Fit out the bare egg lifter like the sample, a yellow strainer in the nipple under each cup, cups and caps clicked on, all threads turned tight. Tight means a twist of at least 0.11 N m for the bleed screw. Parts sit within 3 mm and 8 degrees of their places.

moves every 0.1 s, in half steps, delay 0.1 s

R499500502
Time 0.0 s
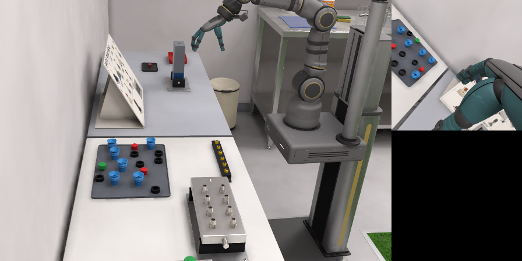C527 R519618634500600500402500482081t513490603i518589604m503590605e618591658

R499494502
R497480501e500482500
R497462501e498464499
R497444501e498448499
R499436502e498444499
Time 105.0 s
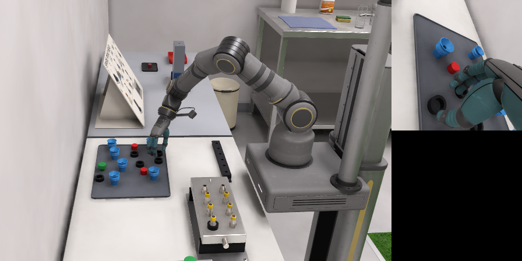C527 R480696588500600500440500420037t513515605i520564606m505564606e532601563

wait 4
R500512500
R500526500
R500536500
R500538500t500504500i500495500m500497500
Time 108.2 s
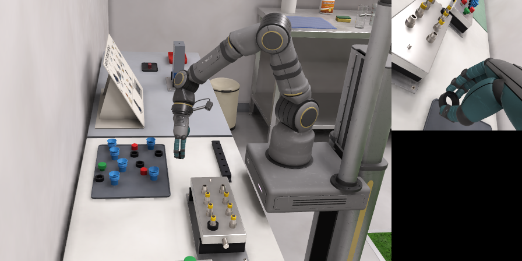C527 R501675549499600500485500401019t513522604i520553606m505555605e560581553

R565480374500460500500
R565486374500460500500
R566488372498460499500
R565492374498460499500
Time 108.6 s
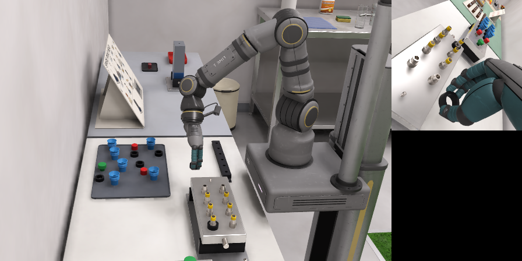C527 R512672528500600501508501400019t513522604i520553606m505555605e569577554

R566496372498460499500
R565500374498462499500
R565504374498462499500
R565508374498462499500e497512444
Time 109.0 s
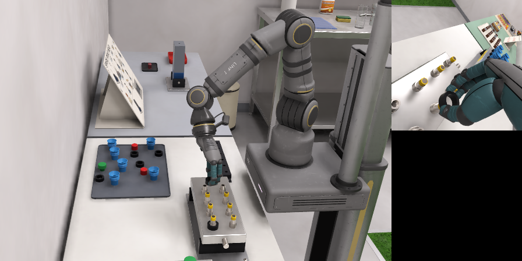C527 R522671506500600500530501405019t513522604i520553606m505555605e571577551

R560514385498464499500t501519494e494516441
R550518403500472500500
R534518433500482500500
R518510464498490499500
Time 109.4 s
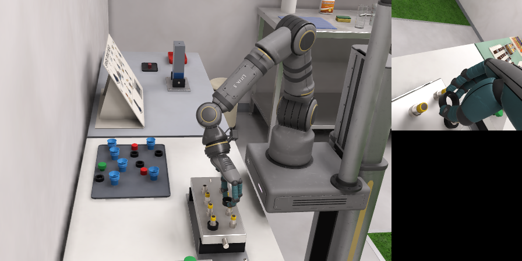C527 R533673487500600500549500413019t513522604i520553606m505555605e570580542

R508504488498496499500
hold
hold
hold
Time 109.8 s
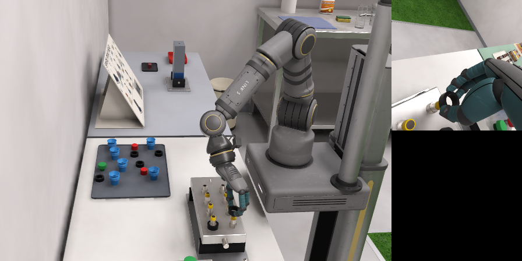C527 R535674482500600500553500415019t513522604i520553606m505555605e569581539

hold
hold
R497500503
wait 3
R501524503
R504546501
